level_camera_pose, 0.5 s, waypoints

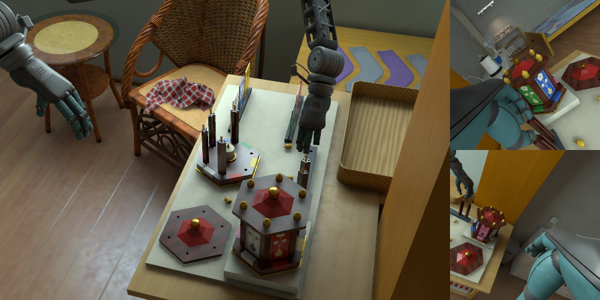R -330 678 820, 0 100 -1, 90 0 -43, 96, tips 15 -12 123, 21 106 124, 4 106 125, -13 107 122. L 207 947 1035, -3 100 -10, 28 10 96, 17, tips 16 -31 124, 24 -63 125, 6 -63 125, -10 -40 65. Base. Camera 1165, 0 68 73, 100 1 0
R417669455500600499590500457096t500500500i500500500m500500500r500500500 L552737509497600490528510596017t500500500i500500500m500500500r500500500 B500500500

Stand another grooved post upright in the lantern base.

L554739508498599490527510596017
